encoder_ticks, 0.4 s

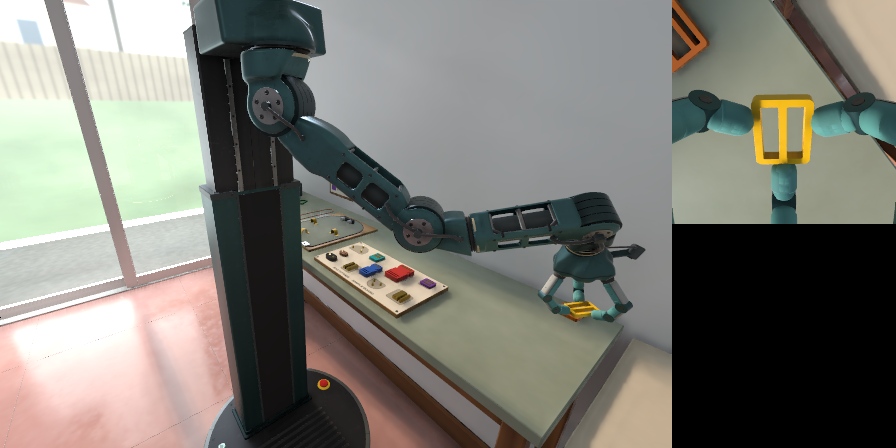R joints -36 47 60 39 -84 105, 523 413 77, 16 14 -98, 35 -93 -7, 41, tips 0 -30 136, 24 14 137, -24 14 136. Torso joints 607. Base. Camera 639 -286 463, -75 56 -36, 59 80 0
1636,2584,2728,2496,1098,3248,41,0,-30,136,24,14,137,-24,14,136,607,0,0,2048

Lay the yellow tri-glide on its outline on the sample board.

1665,2645,2657,2518,1004,2908,26,0,-27,135,21,12,136,-23,12,135,607,0,0,2048
